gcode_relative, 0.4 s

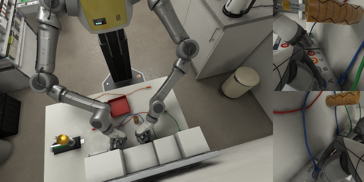R 764 -126 928, 72 -30 -63, 1 91 -42, 0, tips 18 38 122, 20 60 123, 7 48 68, -11 47 60. L 774 37 929, 75 4 -67, -5 100 0, 0, tips 18 -42 120, 21 -51 120, 7 -49 67, -11 -47 60. Base. Camera 870 0 1811, -44 7 -90, 25 97 -5

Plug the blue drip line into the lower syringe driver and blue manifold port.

T1 G91 G1 X0.0 Y0.0 Z0.0 A0.0 B0.0 C0.0 S0.0
T1 M100 (thumb) -3.0 -16.6 11.5
T1 M100 (index) -3.8 14.2 13.9
T2 G91 G1 X-14.9 Y2.3 Z-11.1 A-1.5 B-5.8 C1.0 S14.0
T2 M100 (thumb) -8.2 38.6 15.9
T2 M100 (index) -8.1 -42.4 21.7
T2 M100 (middle) -1.2 2.0 13.2
T2 M100 (ring) 0.0 2.3 8.2
